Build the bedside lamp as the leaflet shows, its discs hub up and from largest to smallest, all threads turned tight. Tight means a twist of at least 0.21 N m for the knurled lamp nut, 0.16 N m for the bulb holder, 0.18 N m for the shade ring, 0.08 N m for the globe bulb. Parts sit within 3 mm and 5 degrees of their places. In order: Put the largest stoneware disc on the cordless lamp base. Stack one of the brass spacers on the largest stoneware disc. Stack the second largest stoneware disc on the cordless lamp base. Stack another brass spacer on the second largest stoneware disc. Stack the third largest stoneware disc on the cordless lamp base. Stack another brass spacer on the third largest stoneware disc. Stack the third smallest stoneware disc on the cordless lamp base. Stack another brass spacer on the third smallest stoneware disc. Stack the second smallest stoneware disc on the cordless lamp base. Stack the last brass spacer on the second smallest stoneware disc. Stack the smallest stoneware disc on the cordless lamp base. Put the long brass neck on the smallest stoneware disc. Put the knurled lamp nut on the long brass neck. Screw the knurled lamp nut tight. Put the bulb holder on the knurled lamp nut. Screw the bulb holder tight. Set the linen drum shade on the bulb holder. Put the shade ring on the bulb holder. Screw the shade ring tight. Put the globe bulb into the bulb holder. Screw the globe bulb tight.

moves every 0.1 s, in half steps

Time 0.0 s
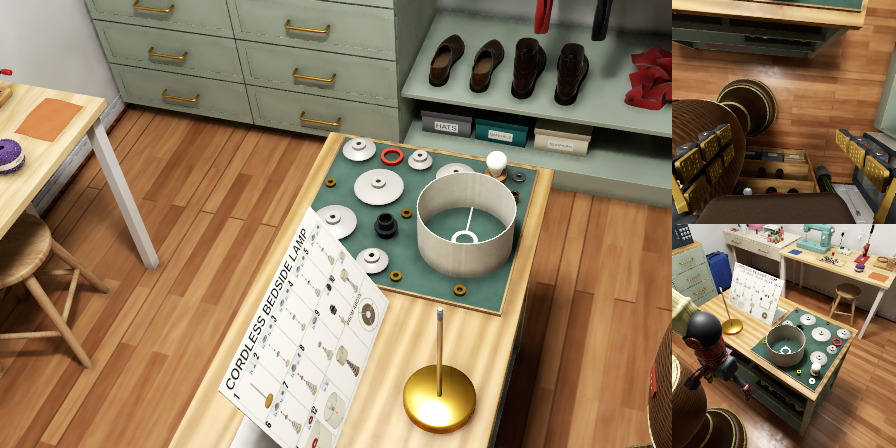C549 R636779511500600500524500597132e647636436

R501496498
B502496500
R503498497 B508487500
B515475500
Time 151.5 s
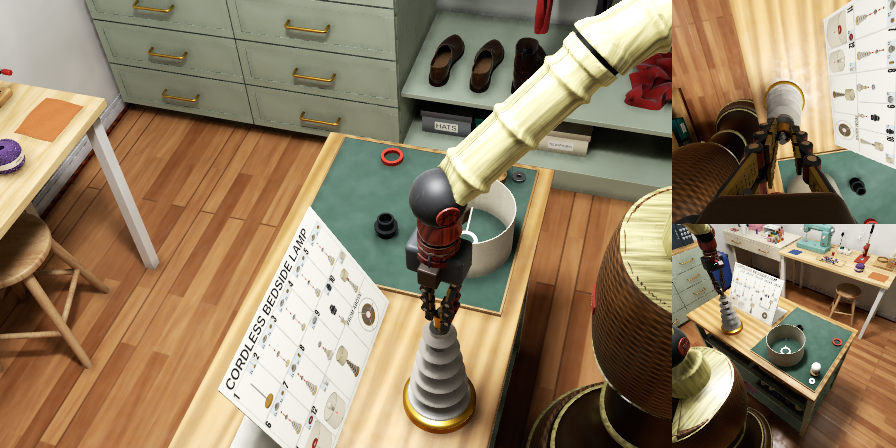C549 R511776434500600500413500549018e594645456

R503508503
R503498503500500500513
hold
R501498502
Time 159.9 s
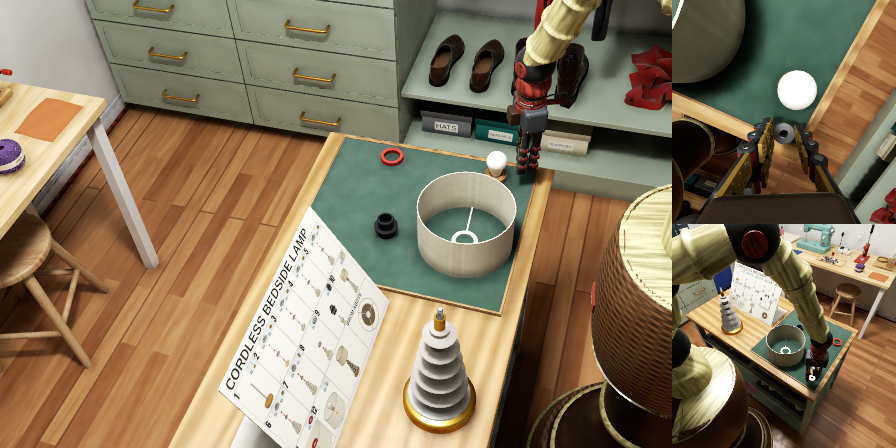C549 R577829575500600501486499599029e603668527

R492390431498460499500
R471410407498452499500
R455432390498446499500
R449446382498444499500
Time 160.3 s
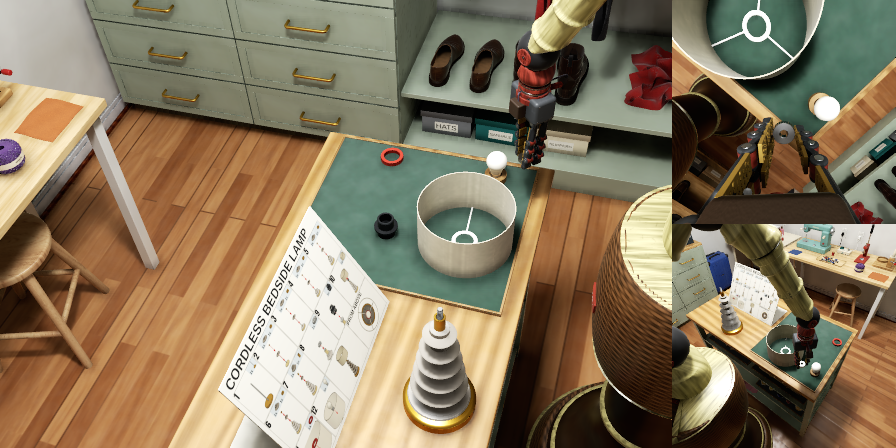C549 R573811561500600501460499592029e606654508

R450450381496444499500
R450450381496444499500
R450450381498444501500
R450450381498442501500
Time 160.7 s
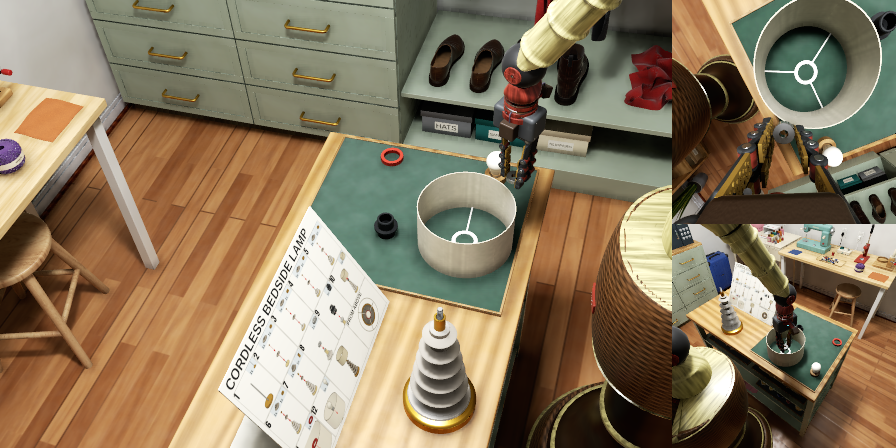C549 R561800534501600501424500565029e608646491

R450450379496442501500
R450450381496444501500
R450450381496444501500
R450450381496444501500
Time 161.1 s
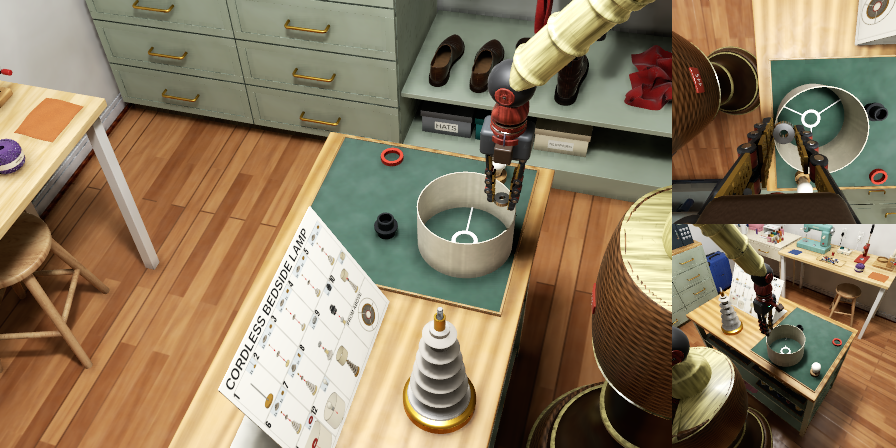C549 R550790510501600501405500530029e611642478

R449448382496442501500
R449448382496442501500
R449450382498444501500
R449450382498444501500
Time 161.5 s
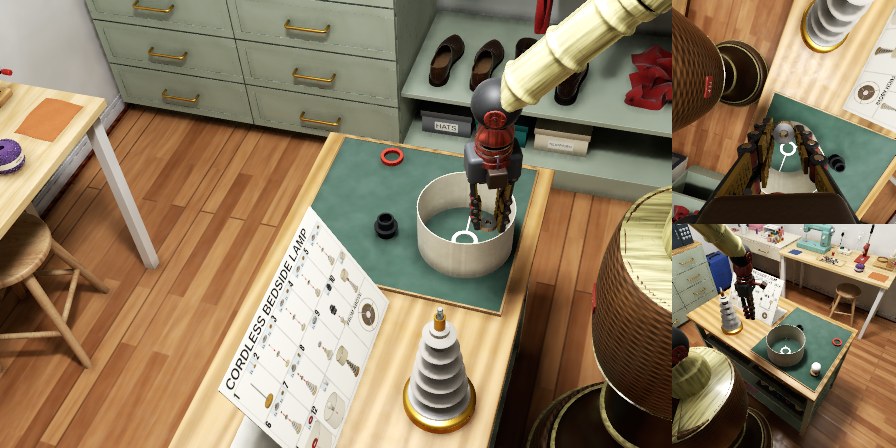C549 R539780486500600501400500491029e614639470

R451450383496442499500
R449448384496442499500
R449450384496444499500
R449448384496444501500
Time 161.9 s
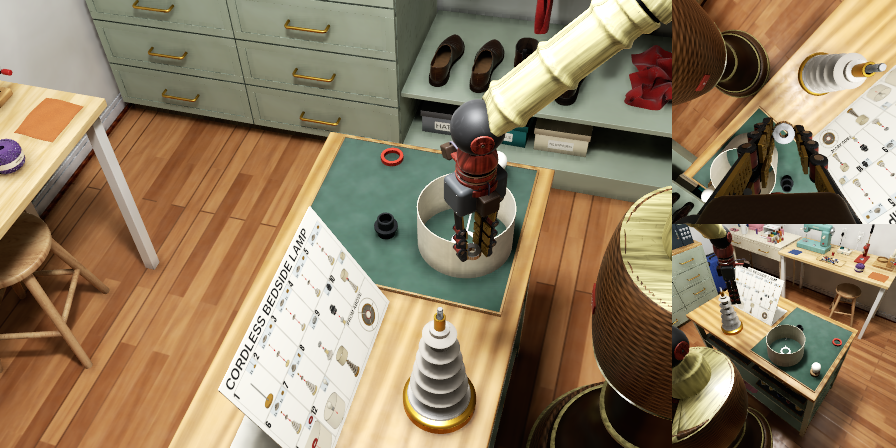C549 R528770462501600501412501452029e612638465

R452450385496446501500
R458456397498454501500
R464468413498464501500
R475482439498480499500
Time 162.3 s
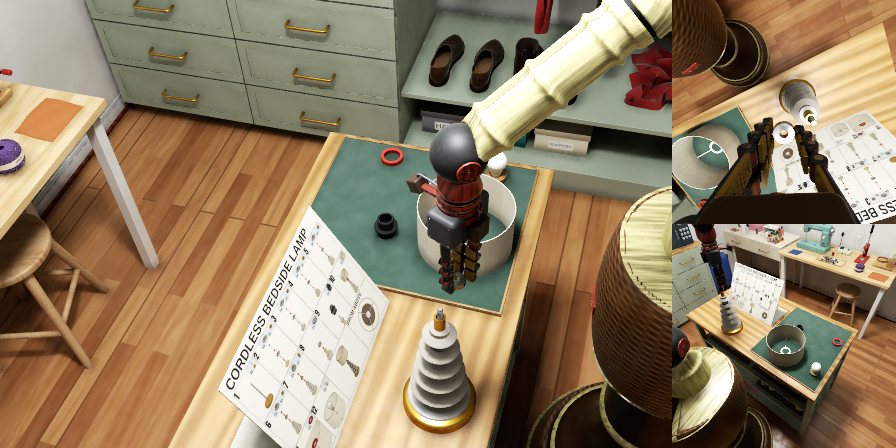C549 R518762441500600501432501427029e607638460

R486492461498492499500
R495496482
R501496496498500501500
R504496501
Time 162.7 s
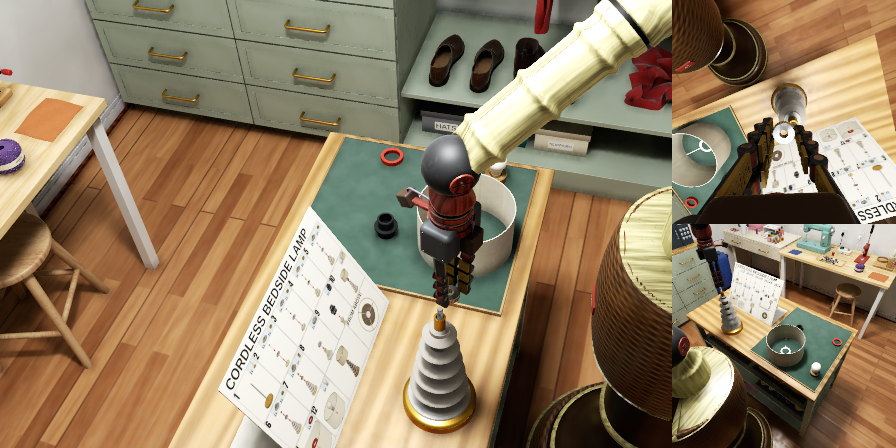C549 R516762436500600500435500424029e604639458

hold
R502496501
hold
R501496502
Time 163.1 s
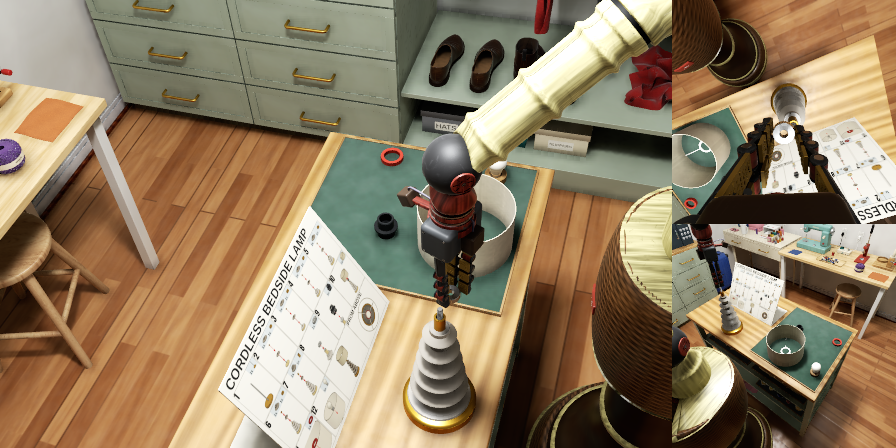C549 R516762436500600500435500424029e604639458

R503496505
hold
hold
hold
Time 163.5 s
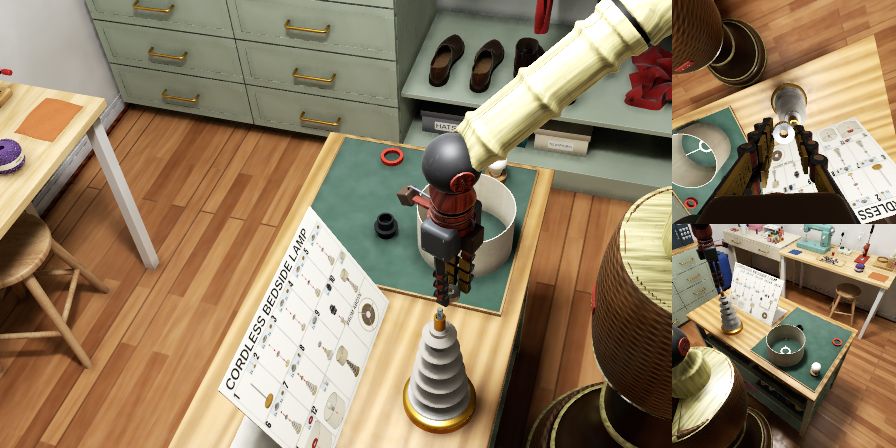C549 R516761436500600500435500424029e604639459

R491500495
R480504490502500499500
R478512490
R486520492502500499500
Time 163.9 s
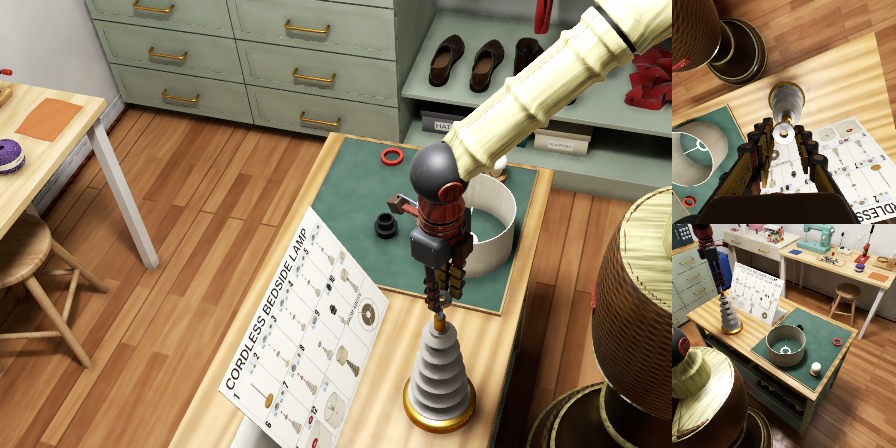C549 R512764434501600501435502424029e600640457

R497524497
R502522501
R505522504
R503522503
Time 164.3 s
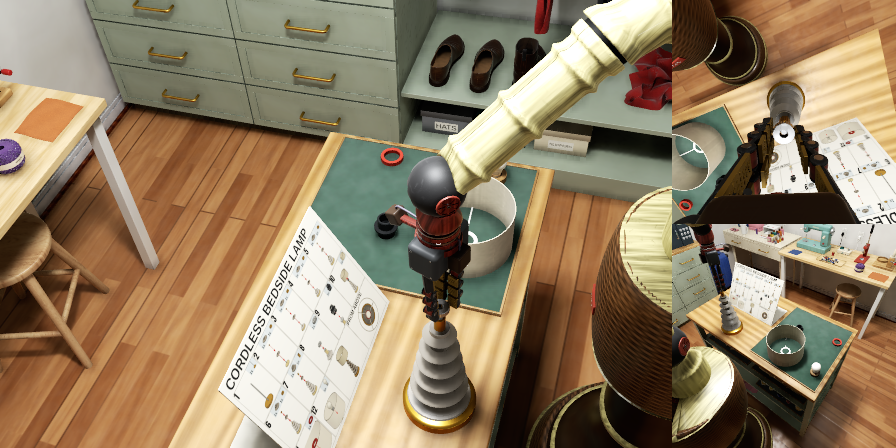C549 R512769434501600502435502424029e597642456

R501522502
R501516502
R501506502
hold
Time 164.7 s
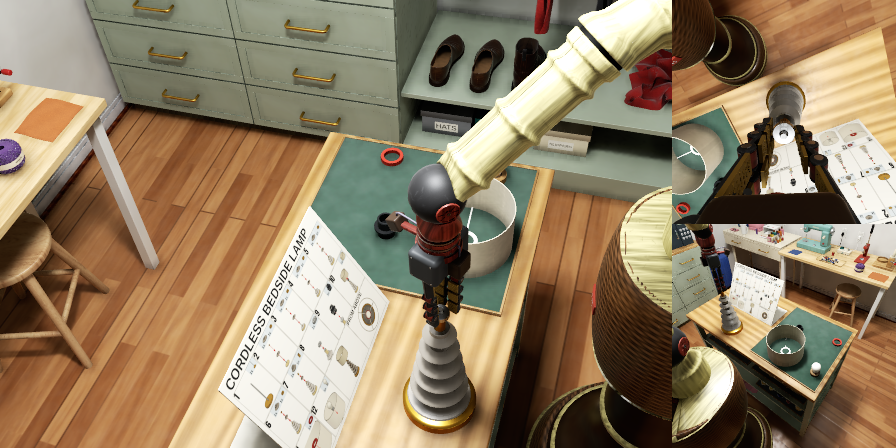C549 R512772434501600502435502424029e595643456

hold
R501500502500528500500
R501500502500558500500
R501498502500588500500
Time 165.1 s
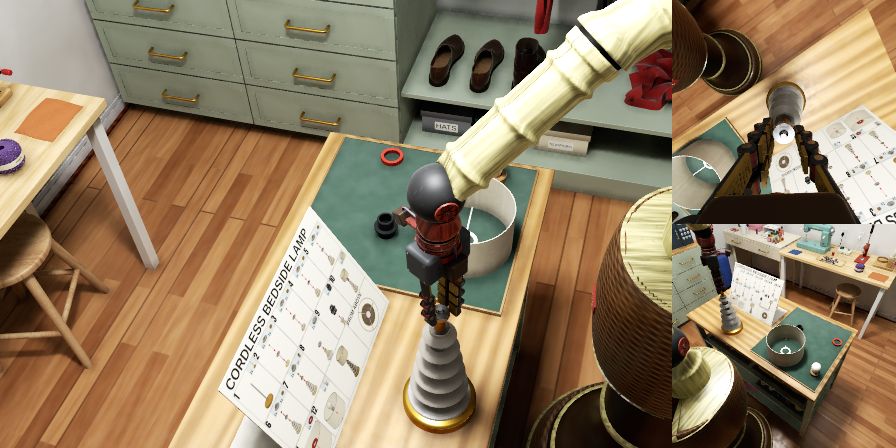C549 R511772434502600501417502444029e595643456

R501498502500606500500
R501496502502616501500
R501496502502618499500
R501496502501620498500
